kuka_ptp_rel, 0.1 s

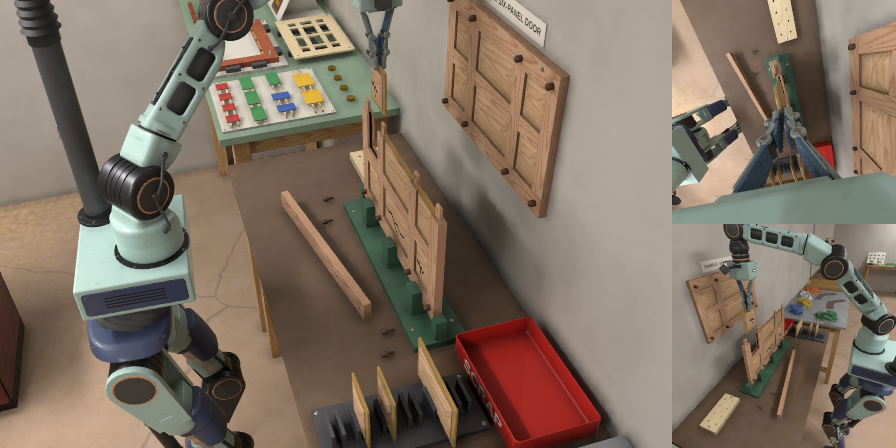R joints -37 41 -32 41 19 101 -78, 568 243 1255, 0 -2 -100, 100 7 0, 4. Torso joints 409. Base. Camera 198 -1180 1953, 14 77 -62, 98 -21 -5

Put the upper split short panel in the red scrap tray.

PTP_REL {A1 1.56, A2 -0.05, A3 0.09, A4 0.62, A5 -0.21, A6 -0.93, A7 -1.76}
GRIP(0.0)
